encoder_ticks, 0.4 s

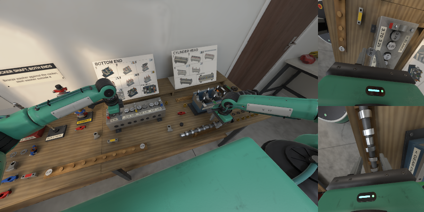R joints 76 94 -104 122 -105 66 -58, 361 -497 878, 0 0 -100, 100 -2 0, 52. L joints 76 28 -83 102 78 -92 -18, 551 72 966, 0 -1 -100, 100 -3 0, 30. Torso joints 689. Base. Camera 128 -28 1477, 62 -22 -76, -33 -94 0
2909,3116,862,3433,849,2794,1388,52,2913,2372,1098,3214,2937,1001,1838,30,689,0,0,2048

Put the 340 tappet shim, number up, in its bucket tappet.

2909,3117,862,3434,849,2794,1389,52,2935,2216,1108,3050,2937,989,1828,22,689,0,0,2048
